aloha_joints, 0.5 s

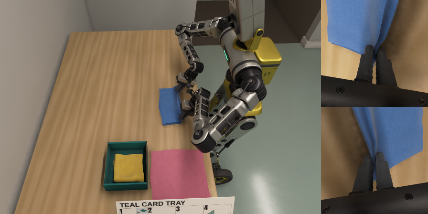R joints 58 38 -104 135 22 -92 13, 308 -113 30, 45 -2 -89, 89 -1 45, 7. L joints 60 35 -106 133 24 -91 14, 310 94 30, 45 -1 -89, -89 1 -45, 7. Torso joints 434. Base. Camera 484 865 1128, -4 -61 -79, -100 7 0
[1.052, 0.605, -1.846, 2.321, 0.412, -1.590, 0.247, 0.06, 1.011, 0.670, -1.820, 2.350, 0.380, -1.603, 0.224, 0.06, 0.434, 0.000, 0.000, 0.000]

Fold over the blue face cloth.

[1.059, 0.615, -1.832, 2.340, 0.442, -1.593, 0.243, 0.36, 1.019, 0.674, -1.805, 2.369, 0.414, -1.617, 0.220, 0.36, 0.434, 0.000, 0.000, 0.000]
